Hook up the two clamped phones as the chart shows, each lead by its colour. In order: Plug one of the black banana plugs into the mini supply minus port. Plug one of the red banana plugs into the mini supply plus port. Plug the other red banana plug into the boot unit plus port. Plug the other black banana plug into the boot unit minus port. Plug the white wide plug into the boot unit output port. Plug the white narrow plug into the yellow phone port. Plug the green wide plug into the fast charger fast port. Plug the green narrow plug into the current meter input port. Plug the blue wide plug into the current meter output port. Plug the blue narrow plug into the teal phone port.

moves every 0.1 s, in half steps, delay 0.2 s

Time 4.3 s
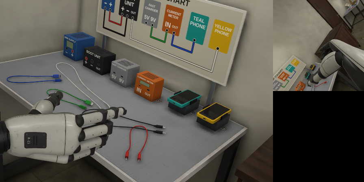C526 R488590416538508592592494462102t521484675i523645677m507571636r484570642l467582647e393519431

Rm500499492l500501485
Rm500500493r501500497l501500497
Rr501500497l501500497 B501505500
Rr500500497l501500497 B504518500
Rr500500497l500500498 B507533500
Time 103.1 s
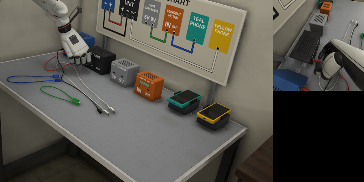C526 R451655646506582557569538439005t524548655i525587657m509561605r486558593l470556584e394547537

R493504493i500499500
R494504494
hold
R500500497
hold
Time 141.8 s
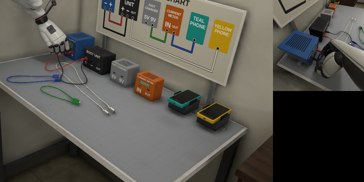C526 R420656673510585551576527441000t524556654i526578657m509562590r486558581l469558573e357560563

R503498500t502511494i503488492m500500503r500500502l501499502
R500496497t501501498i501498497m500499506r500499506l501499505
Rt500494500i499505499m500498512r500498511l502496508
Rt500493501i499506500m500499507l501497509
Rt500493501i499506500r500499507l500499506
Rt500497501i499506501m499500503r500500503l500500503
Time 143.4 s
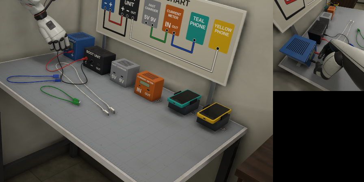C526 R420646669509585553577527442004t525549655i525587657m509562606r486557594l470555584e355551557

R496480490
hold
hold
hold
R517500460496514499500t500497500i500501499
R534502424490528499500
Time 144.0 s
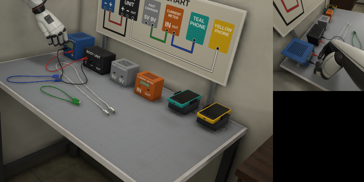C526 R418642667509585552577527442003t524549654i525585657m509562605r486557594l470555584e354548555

R542504409490534499500t500498500
R541506411489536497500
R539506412489536497500
R541504411489536497500
R541502411486534497500
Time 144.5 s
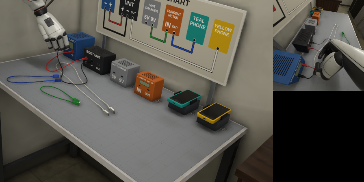C526 R428643646523588541559521422006t524547655i525586656m509562606r486557594l470555584e357545552

R542502409486534497500
R541502411486536497500
R541502411489536497500
R542500412489536497500
R544498411486536497500
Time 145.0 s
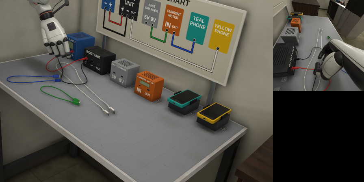C526 R439644624533591524534512407006t524547655i525586656m509562606r486557594l470555584e361546550

R542498412486536497500
R542500409487536496500
R544500411487536496500
R542498409487536499500
R542500412487536499500
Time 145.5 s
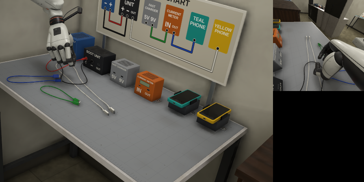C526 R450645599540592503503502400006t524547655i525586656m509562606r486557594l470555584e369548549

R544500411487534496500
R544500411487534496500
R544500411489536497500
R542502412487536499500
R544504411486534497500
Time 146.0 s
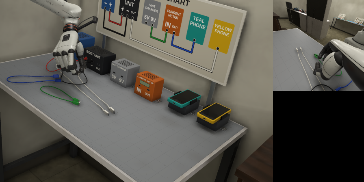C526 R463644572538590478467491406006t524547655i525586656m509562606r486557594l470555584e383555545

R544512411487534496500
R542520409487536496500
R541526414489534497500
R538530422489528497500
R528526441492522497500
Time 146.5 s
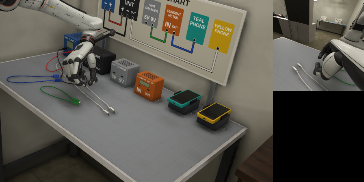C526 R474648547528586457438482423006t524547655i525586656m509562606r486557594l470555584e398568540

R518520462494514497500
R508508480
hold
R499498499500500500500
hold
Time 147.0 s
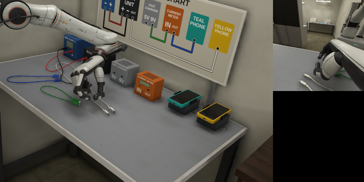C526 R479653535522583449428479434006t524547655i525586656m509562606r486557594l470555584e404576538

hold
B501500500
B509503500
B523509500
B535514500
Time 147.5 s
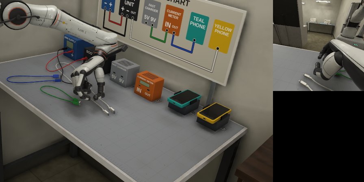C526 R479653535522583449428479434006t524547655i525586656m509562606r486557594l470555584e405577539

B539516500
R499498499 B535514500
B523509500
hold
hold
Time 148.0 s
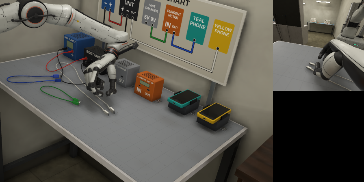C526 R492653550522583449428479434006t524547655i525586656m509562606r486557594l470555584e417576553

hold
hold
hold
hold
hold
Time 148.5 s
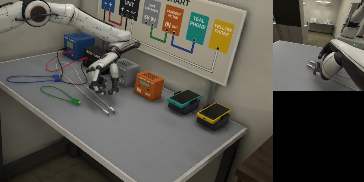C526 R492653550522583449428479434006t524547655i525586656m509562606r486557594l470555584e417576553

R499522499
R497544500
R497534497
R499508499
R499496499
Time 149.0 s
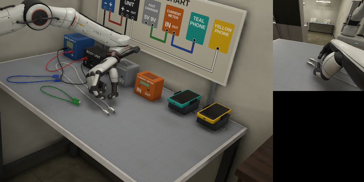C526 R492659550522583448427479435006t524547655i525586656m509562606r486557594l470555584e418580554

hold
hold
R510512490497498503500
R520524483496498504500
R520530483496498504500
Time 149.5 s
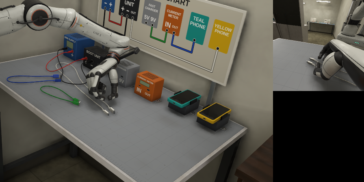C526 R493660550522583448428478434006t524547655i525586656m509562606r486557594l470555584e419581554

R516526487497498503500
R508520491499498501500
R503516494
R500516494
R499516493
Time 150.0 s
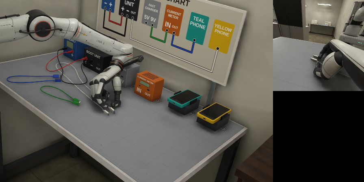C526 R497666547521582447429475434003t525549654i525586656m509562606r486557594l470555584e421590553

R499516490t499495502
Rt498494503
Rt498492503
Rt498491503
Rt498490503
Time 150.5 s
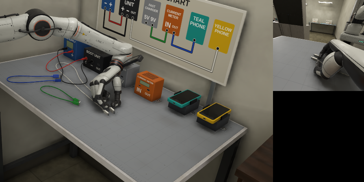C526 R497666548522583449430477433001t525552653i525586656m509562606r486557594l470555584e421589553

Rt498489504
R494512489t498497503i500498500
R494508489t499501502i500496500
R496502490i500496500
Rt499500500i499500500
R494504489494502503500t501504498i501497498m500500498r500500498l500500499
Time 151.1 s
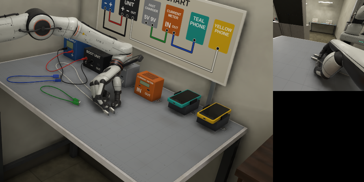C526 R498666548522583449430477432000t525552654i525585656m509562606r486557594l470555584e421589553

R496504487t501509496i502492496m500500495r500500496l501501497
R499504487t502514494i503487494r500500496l501501496
R501502487t501512495i502489495m500500495r500500496l501501496
R504502487t500508497i501492497m500500496r500500496l501501496
Rt500504498i500495497m500500496r500501496
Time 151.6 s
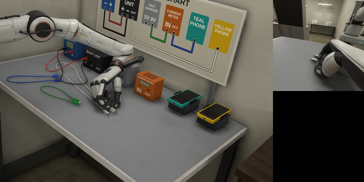C526 R498666547521582447430475434000t526557652i527580655m509562601r486557590l470556581e422590553

Rt500502499i500496497m500500496r500501496l500501497
Rt500500501i500497498m500500496r500501496l500501497
Rt500499501i500498499m500500496r500501496l500501497
Ri501497499m500501496l500501497
Rt500502499i501495498r499502498
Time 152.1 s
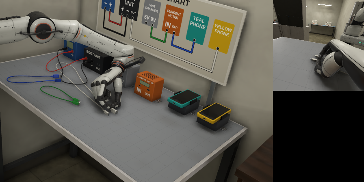C526 R498666545521582447430474434000t525558653i526580655m509562593r486558583l470558575e422591553

R497504497t500503498i501494497m500502498r499502498
Rt500505498i501493497
Rr500501499
Rr500501499
hold
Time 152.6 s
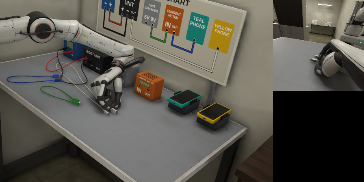C526 R498666545521582447430475434000t525558653i526580655m509564589r486560580l469559573e422591553

R497500494l500501500
R497494494
R497480497
R499464499t500503499i501495498m500500499
R499456499i500496498
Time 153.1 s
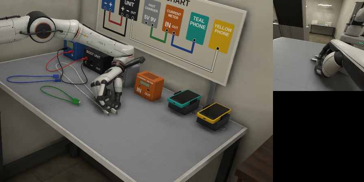C526 R498664545520582446430474434000t525557653i526579656m509564589r486561580l469560572e422590552

R497460497i501496498
R497476497i501497498
R497492497t501502499
Rt500503498
Rt500502499i500498499m500500501l501499500
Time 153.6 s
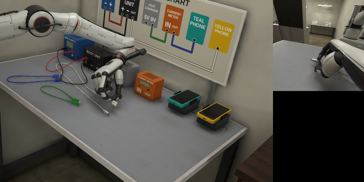C526 R498657545520582447430474434000t525557654i527579655m509564588r486561580l469560572e421585552

Rm500499502r500500501l501499501
hold
R496494499503500500500
R490470507513494501500
R484444516523486503500t501503499i501497499m500500501
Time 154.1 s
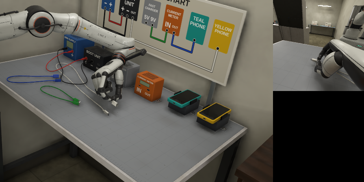C526 R498656545520582447430474434000t524557654i526579655m509563590r486561581l469559573e421585552

R477434523530484504500t501504498m500501500
R476438524533484504500t501505498i501496498m500501499r499500499
R479444527533482504500t501506497i500495497l500500499
R480450528533482504500i501494497
R482458530533482504500t501507497r500501499
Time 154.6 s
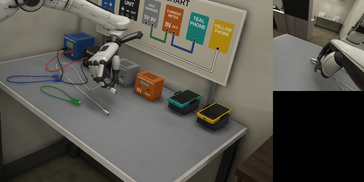C526 R494642553525593473441492419000t525557654i526579656m509564590r485561581l469559573e410557546

R482464530533482504500r500501499
R482470533533482504500i501493497m500500499
R483474531531484506500i501492496
R483476531533484507500
R485476530534482506500
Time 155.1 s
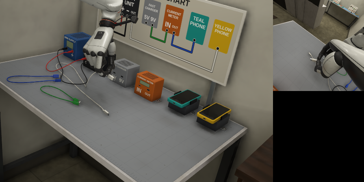C526 R489633564523597506456516412000t525557654i526579656m509564589r485561580l469559572e400541539

R482480530533482504500
R479484530533482504500
R477488528533482504500
R475492526534482503500
R472498526534482503500
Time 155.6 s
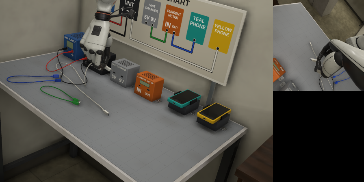C526 R484629575516591538470541414000t525557654i526578656m509564589r485561580l469559572e392533531

R472500526533480504500
R472502526533480504500
R472504526533482504500t501508496
R472506526531482506500
R472508526533482504500
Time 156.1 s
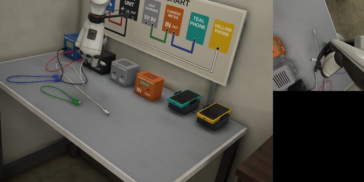C526 R476629585505575566482565426000t525557654i526578656m509564589r485561580l469559572e385527524

R470510527533482504500
R469514528533482504500
R468520533533482504500
R465526535533482504500
R462532538533480504500
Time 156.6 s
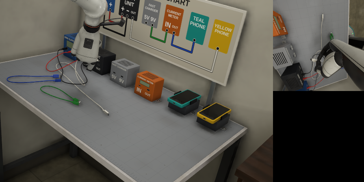C526 R469630594491555583490583445000t525557654i526578656m509564589r485561580l469559572e385526522

R462536541533482504500
R463538540530484504500
R466540537524486504500
R472540534518490504500
R477540531514492503500
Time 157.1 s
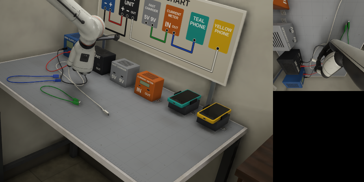C526 R458639607474527593495596471000t525557654i526578656m509564589r485561580l469559572e392531524

R483536525508494500500
R487530518
R492522511
R496514507i501493497
R497508503t501505498i501496498l500501500
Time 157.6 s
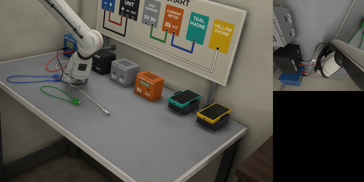C526 R454647614470520593495597477000t525557654i526578656m509564589r485561580l469559572e397535527

Rt500503499i500497499m500500501l501500500
Rl501500501
Rt500504498m500500502r500499501
hold
hold
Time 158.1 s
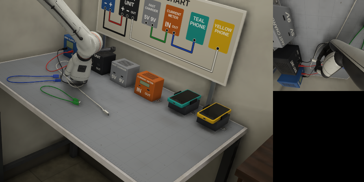C526 R454649615470520593495597477000t524557655i526579657m509564590r486561580l469559573e398536528

R510502510500500503500
R523506523499500504500
R527508530497500503500i501496498l501499501
R526506528497502503500t501505498i501495498l501500500
R527508527497502503500t501506497i501495497m500500499r500501499
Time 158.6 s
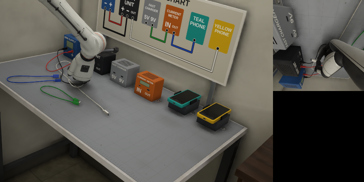C526 R458650618469521593493597476000t524557655i526579657m509564591r486560581l469559573e401538530

R526508525t501507497i501494497l500501499
R514504514499500501500t501508496i501493496
R503498503i501492496m500500499r500500499
hold
Rt501507496i501493496
